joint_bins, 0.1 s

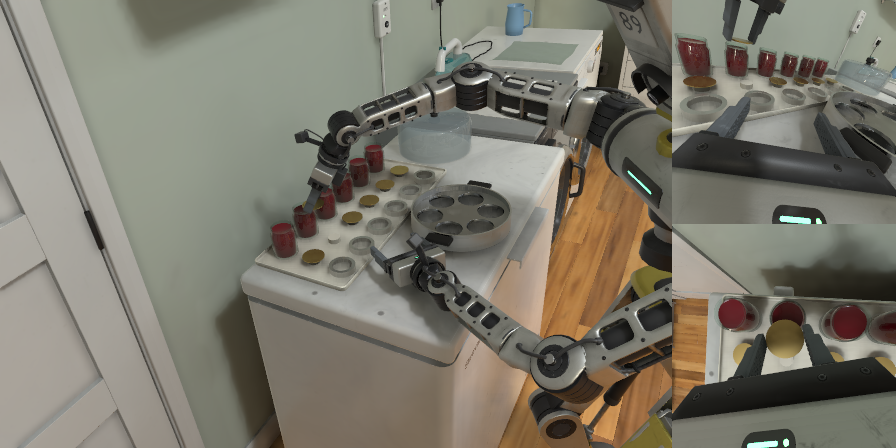R joints 101 42 -115 58 -89 56 35, 654 -393 957, 44 -13 -89, -29 -96 -1, 51. L joints 48 -3 -78 65 -19 2 -115, 477 -261 897, 37 -93 -9, -93 -37 0, 90. Torso joints 401. Base. Camera 566 759 1619, 3 -84 -54, -99 3 -10

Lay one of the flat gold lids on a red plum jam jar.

123 121 132 110 134 128 116 93 128 128 128 128 128 128 128 209 128 128 128 128
